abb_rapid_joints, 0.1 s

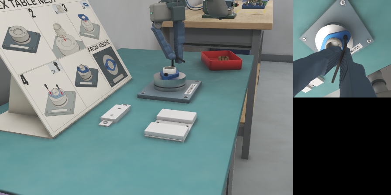R joints -15 49 98 7 40 -138, 553 162 90, -13 5 -99, -53 -85 3, 4. Torso joints 315. Camera 19 829 297, 65 -67 -35, -72 -69 -2
MoveAbsJ [-15.1,48.7,97.9,7.1,39.6,-138.3], vmax, fine, tool0;
g_MoveTo 3.6;
Set_torso [314.8];

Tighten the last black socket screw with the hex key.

MoveAbsJ [-15.2,49.0,97.9,7.3,39.3,-137.4], vmax, fine, tool0;
g_MoveTo 0.0;
